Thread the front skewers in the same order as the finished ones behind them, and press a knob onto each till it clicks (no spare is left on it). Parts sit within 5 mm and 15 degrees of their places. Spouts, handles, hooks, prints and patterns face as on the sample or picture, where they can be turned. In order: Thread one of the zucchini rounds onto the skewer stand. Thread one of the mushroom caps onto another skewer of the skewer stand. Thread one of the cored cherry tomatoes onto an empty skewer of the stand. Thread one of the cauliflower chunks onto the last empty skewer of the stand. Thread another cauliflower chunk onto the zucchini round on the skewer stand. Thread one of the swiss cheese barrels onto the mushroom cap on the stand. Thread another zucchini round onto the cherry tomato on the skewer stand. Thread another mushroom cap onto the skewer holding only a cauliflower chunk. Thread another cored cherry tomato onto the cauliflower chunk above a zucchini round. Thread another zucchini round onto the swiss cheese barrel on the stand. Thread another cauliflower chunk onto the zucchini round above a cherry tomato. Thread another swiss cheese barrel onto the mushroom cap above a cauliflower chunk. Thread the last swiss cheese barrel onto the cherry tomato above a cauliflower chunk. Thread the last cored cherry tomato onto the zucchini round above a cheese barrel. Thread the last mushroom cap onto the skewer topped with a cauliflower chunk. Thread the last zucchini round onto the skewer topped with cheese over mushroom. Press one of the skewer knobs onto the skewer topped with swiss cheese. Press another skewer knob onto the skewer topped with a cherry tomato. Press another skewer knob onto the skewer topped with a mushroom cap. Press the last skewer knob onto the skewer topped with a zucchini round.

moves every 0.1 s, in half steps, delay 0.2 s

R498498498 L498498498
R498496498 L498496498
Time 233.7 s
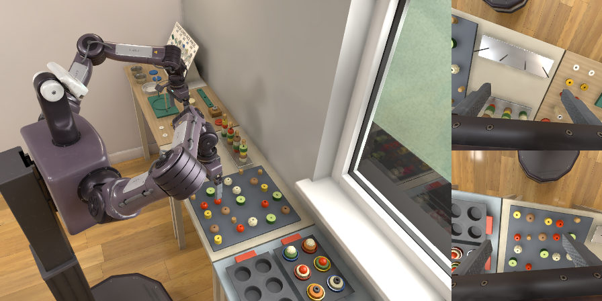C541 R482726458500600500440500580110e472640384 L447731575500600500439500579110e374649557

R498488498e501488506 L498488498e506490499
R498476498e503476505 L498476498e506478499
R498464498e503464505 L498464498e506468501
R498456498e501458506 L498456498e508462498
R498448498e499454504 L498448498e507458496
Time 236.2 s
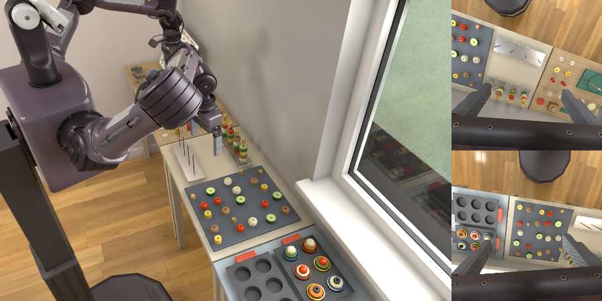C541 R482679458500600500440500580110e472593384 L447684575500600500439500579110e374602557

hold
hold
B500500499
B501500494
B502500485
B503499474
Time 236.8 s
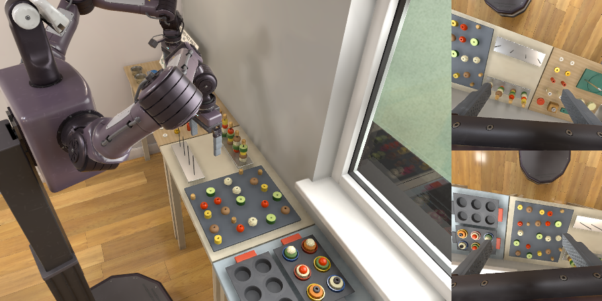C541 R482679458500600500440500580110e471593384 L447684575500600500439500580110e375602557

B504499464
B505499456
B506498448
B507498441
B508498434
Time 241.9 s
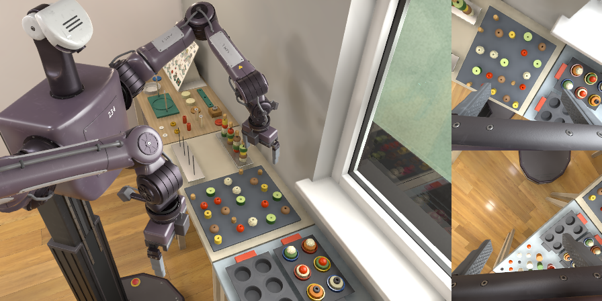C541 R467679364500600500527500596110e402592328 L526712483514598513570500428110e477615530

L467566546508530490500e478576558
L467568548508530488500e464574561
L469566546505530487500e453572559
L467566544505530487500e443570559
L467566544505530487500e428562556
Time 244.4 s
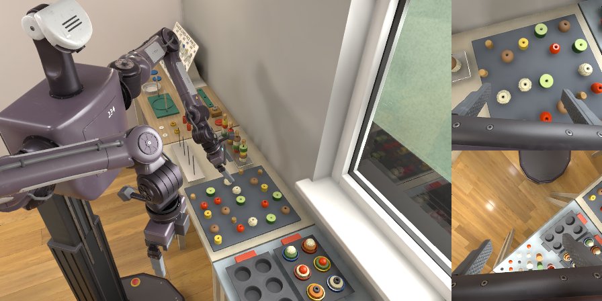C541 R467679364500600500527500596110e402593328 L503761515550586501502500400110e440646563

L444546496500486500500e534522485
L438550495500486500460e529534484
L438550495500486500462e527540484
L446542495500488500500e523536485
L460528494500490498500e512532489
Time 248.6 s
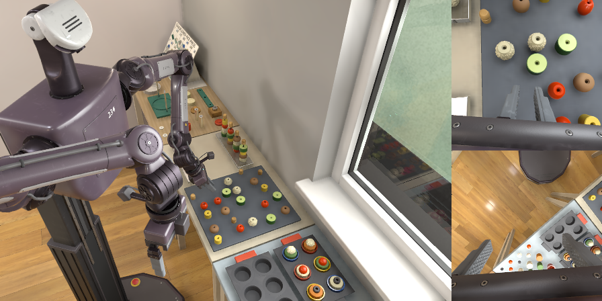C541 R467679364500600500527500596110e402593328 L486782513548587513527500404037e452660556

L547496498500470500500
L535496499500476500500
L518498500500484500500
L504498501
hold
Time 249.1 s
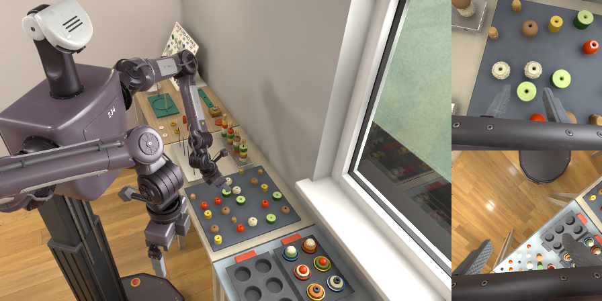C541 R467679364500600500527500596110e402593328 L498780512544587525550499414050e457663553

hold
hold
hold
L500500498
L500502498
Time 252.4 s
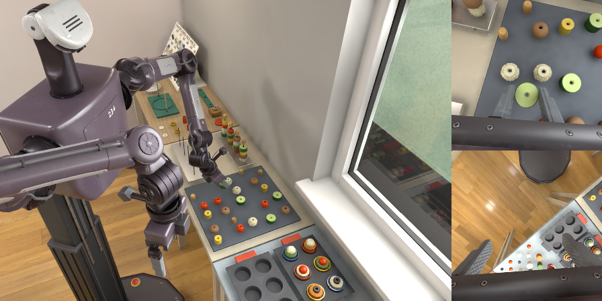C541 R467679364500600500527500596110e402592328 L495776519543587526552500414037e450655558

L453436559
L449448566500504500500
L444460571
L443472576500504498500e434436500
L441484578500504500500
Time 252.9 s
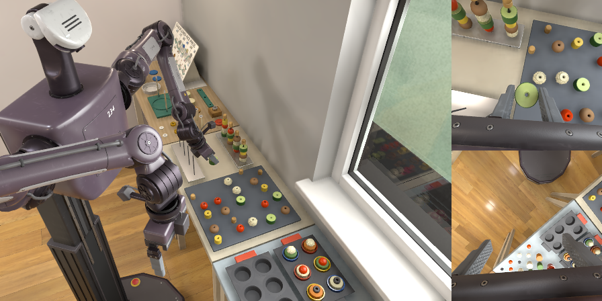C541 R467679364500600500527500596110e402592328 L482758535543587524549500413037e429633565

L439494579500504500500
L437500579500504500500
L439502579502504500500
L439504579502504500500e489484496
L437504579500504500500
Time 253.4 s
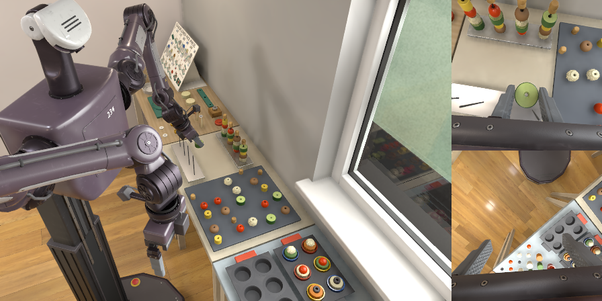C541 R467679364500600500527500596110e402593328 L468755555544587522546500411037e421623563

L437502579500504498500
L437502579500504500500
L439502579500504500500
L445500569502504500500e529518504
L456498554502504500500e538522504
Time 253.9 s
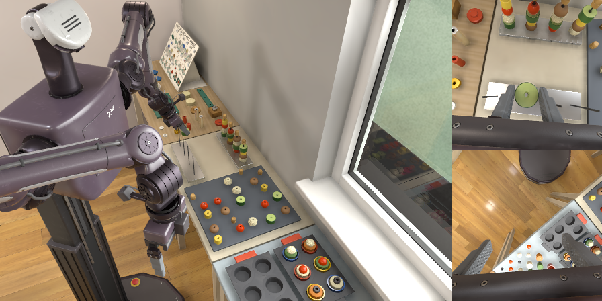C541 R467679364500600500527500596110e402593328 L449756580545587521542500409037e420621563

L471498535e525516503
L486498513e511508502
hold
L498498498500500500500
hold
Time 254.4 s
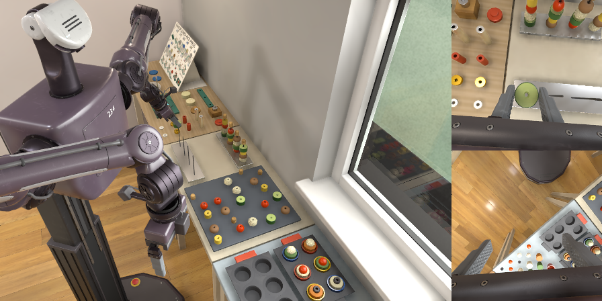C541 R467679364500600500527500596110e402593328 L442756591546587520539500408037e426625563

hold
hold
hold
L496498499
hold
hold
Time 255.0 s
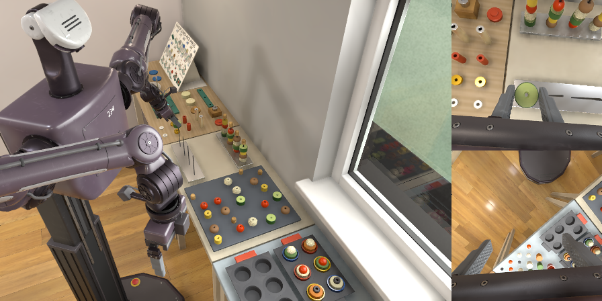C541 R467679364500600500527500596110e402593328 L442756591546587520539500408037e426625563

hold
L500504502
L505508505e513512501
L505510503e521518502
L500512500
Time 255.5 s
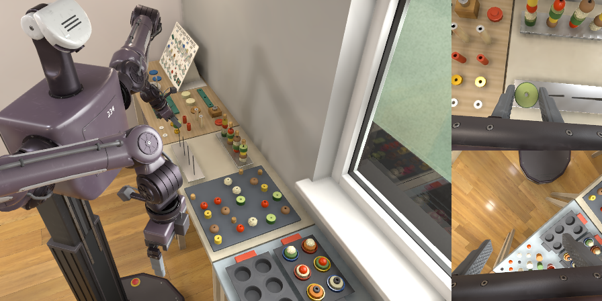C541 R467679364500600500527500596110e402593328 L442757591546587520539500408037e426625564

L498516498
L496524499e519530502
L498546498e533562503
L500568498e541586499
L500582498
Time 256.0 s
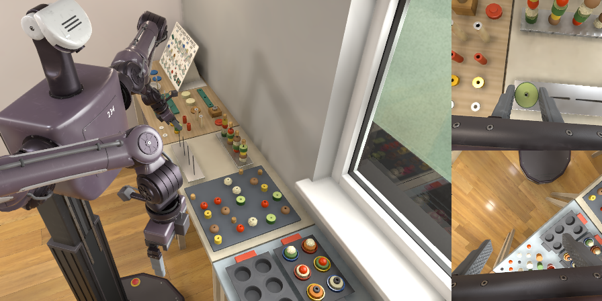C541 R467679364500600500527500596110e402593328 L442763592546586520539500408037e431631564

L500586498
L500584498e510586488
L497580497e496574489
L495556497e492554491
L497530497500500500513
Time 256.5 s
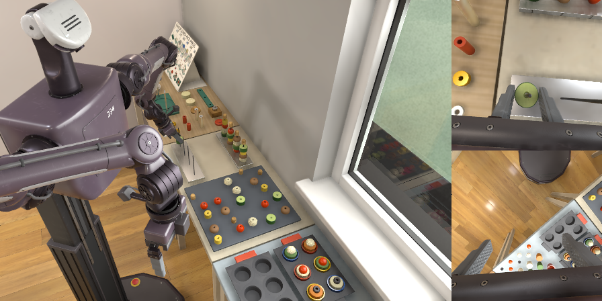C541 R467679364500600500527500596110e402592328 L442784592546586520539500408037e438654563

L500514498
hold
hold
hold
L496496499
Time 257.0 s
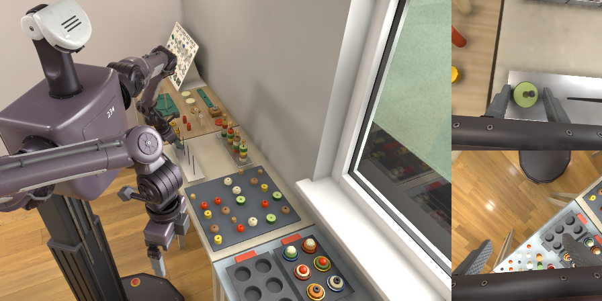C541 R467679364500600500527500596110e402593328 L442790592546586520539500408050e437662561

hold
hold
hold
L498470500
L500440500
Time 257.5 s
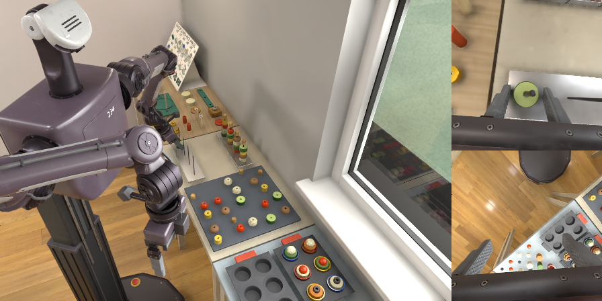C541 R467679364500600500527500596110e402593328 L442790592546586520539500408050e437662561

L500414498
L501398494
L510394490
L522398481
L542412468498504500500
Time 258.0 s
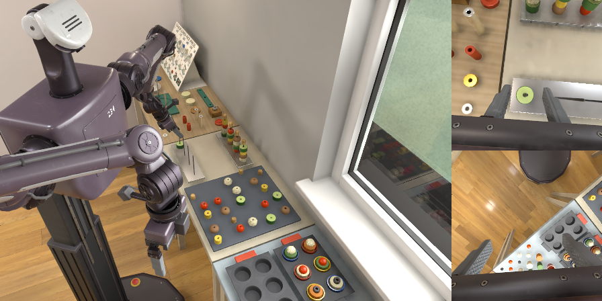C541 R467679364500600500527500596110e402593328 L443766591546586520540500408050e437638564

L560430456498506500500
L575454447500506500500
L583474439500506500500
L585490437500506500500
L585500439500506498500e492496500
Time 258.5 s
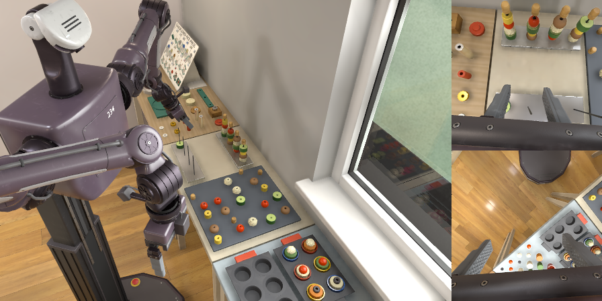C541 R467679364500600500527500596110e402593328 L459750580546587518536500407050e435617560

L587506438500506498500
L587506436500506500500
L585506437500506500500
L586508434500506500500
L585512437500506500500
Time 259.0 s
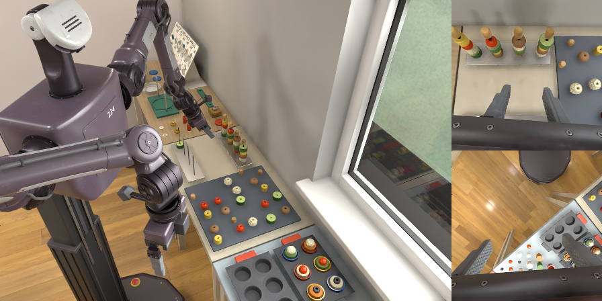C541 R467679364500600500527500596110e402593328 L486751561548587515530500404050e435617560

L583518439500506500500
L582528442500506500500
L580538442500506500500
L574548445500504500500
L570556446500504498500
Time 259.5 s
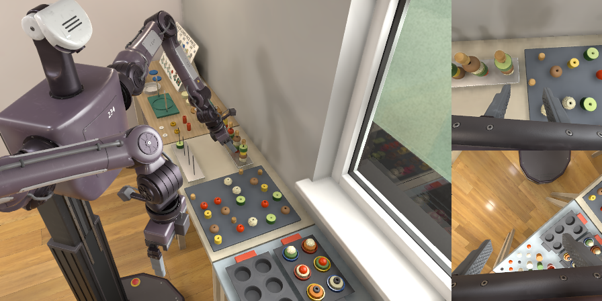C541 R467679364500600500527500596110e402593328 L510759544548587512524500403050e440636563

L565566449500504498500
L560568454500504500500
L544560466500504500500
L529544475
L514524487
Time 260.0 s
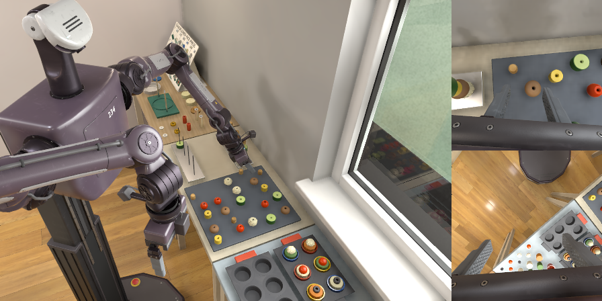C541 R467679364500600500527500596110e402593328 L527775532549587510521500402050e446659559

hold
hold
hold
L498498498
hold
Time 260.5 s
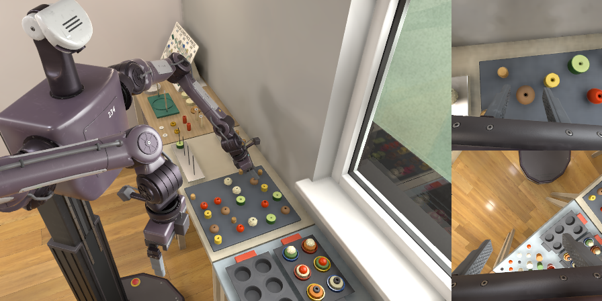C541 R467679364500600500527500596110e402593328 L530780530549587510520500402050e449667556

hold
L500496498
hold
hold
hold
L495520497
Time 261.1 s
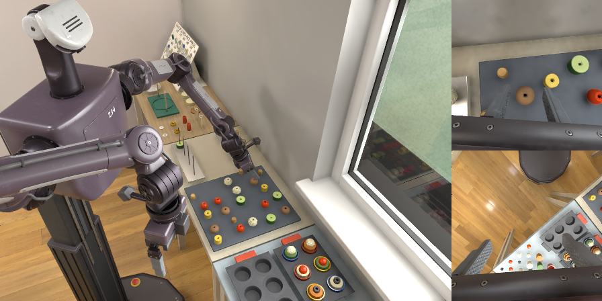C541 R467679364500600500527500596110e402593328 L530780530549587510520500402050e449667556

L495540497500502500497
L497540495
L500530498
L498520498
L496510499502500500497
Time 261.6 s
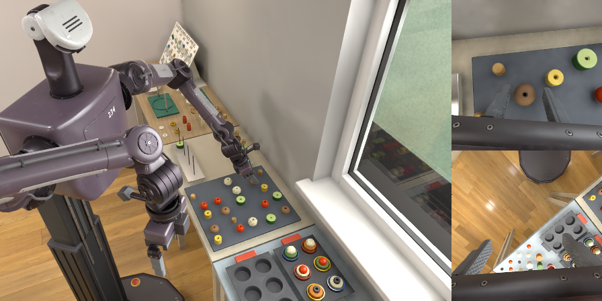C541 R467679364500600500527500596110e402593328 L530787530549587509519500402050e450672553

hold
L498498498500500500497
L498498498
L498498498500500500497
hold
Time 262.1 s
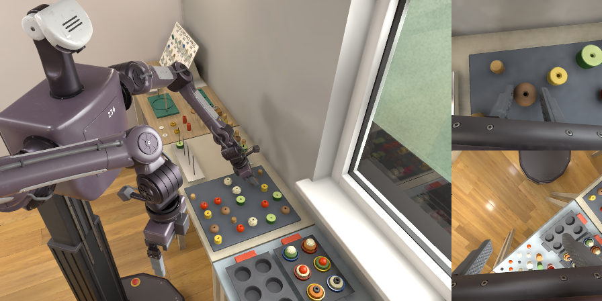C541 R467679364500600500527500596110e402593328 L530790530549587510519500402041e450674552

L498498498500500500497
hold
L498494498
L490474502500498498497
L480450510
L458438523500498500497
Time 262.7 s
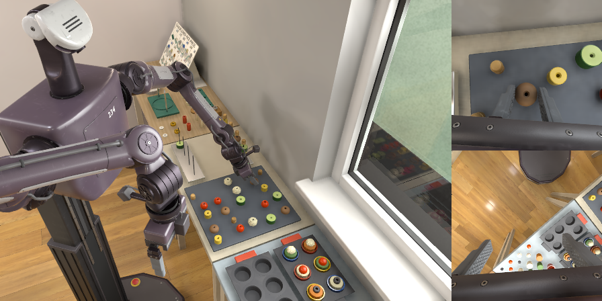C541 R467679364500600500527500596110e402593328 L529788530549587510520500402036e449672553

L439436531500496500500
L426442538500494500500
L421452542500494500497
L417462544500494500500
L417464544500494500500
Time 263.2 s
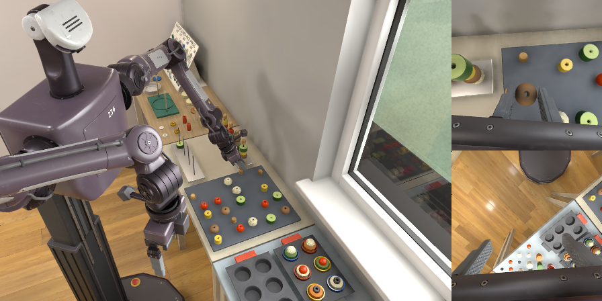C541 R467679364500600500527500596110e402593328 L515773538549586512523500403035e444655561

L416466545500494500500
L416468545500494500500
L414468547500494500500e485438497
L414468547500494500500
L414470545500494500500
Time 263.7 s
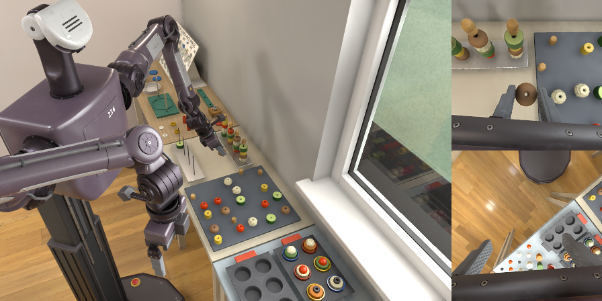C541 R467679364500600500527500596110e402593328 L492764551548587514529500404034e440633562

L412474546500494500500
L414478547502494500500
L414482547502494500500
L410490548500494500500
L412496548500494500500
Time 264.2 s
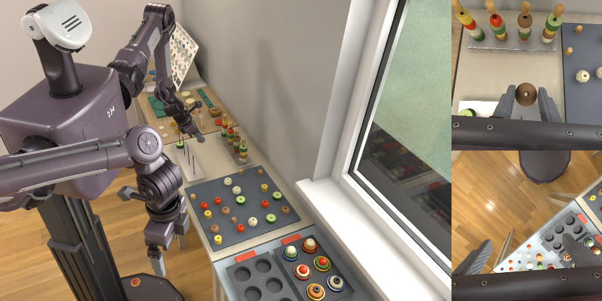C541 R467679364500600500527500596110e402593328 L468757564547587518535500406034e439621560

L426500538
L446502526500496500500
L470502515
hold
hold
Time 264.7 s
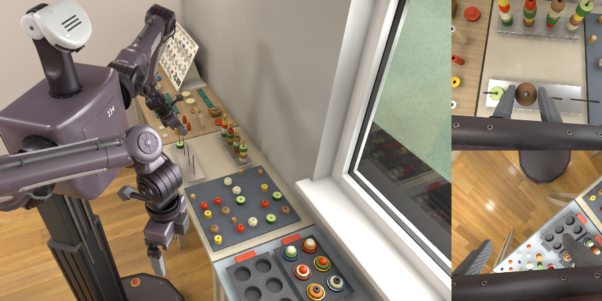C541 R467679364500600500527500596110e402593328 L449756575546587519539500408034e440624561

hold
L497508497
L497518497
L498524498
L498526498
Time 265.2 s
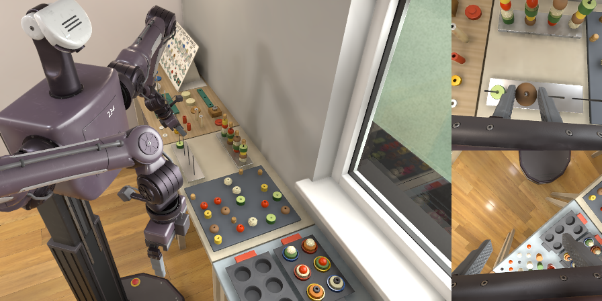C541 R467679364500600500527500596110e402593328 L449759575546587520539500408034e440627561

L498538498
L500552498
L499560496
L499562496
L499562496
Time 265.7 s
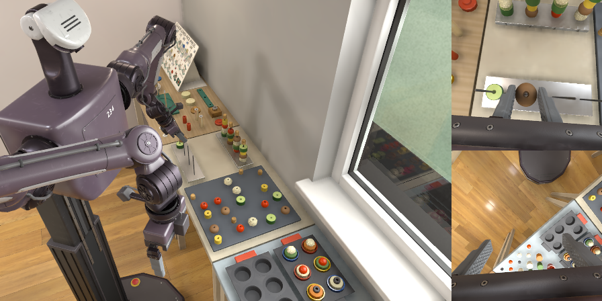C541 R467679364500600500527500596110e402593328 L449768575546587520539500408034e439635563

L497562497
L497562495498500500497
L497558495
L499542494
L499524494500500500515
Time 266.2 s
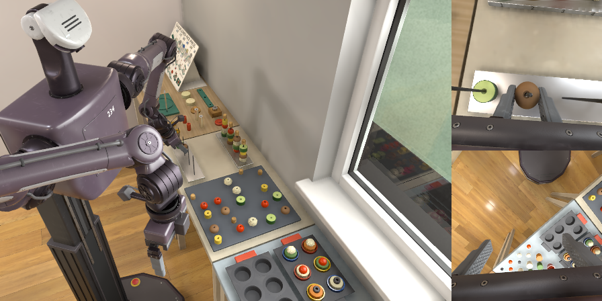C541 R467679364500600500527500596110e402593328 L449786575546587520539500408034e438653563

L499512494
hold
hold
hold
hold
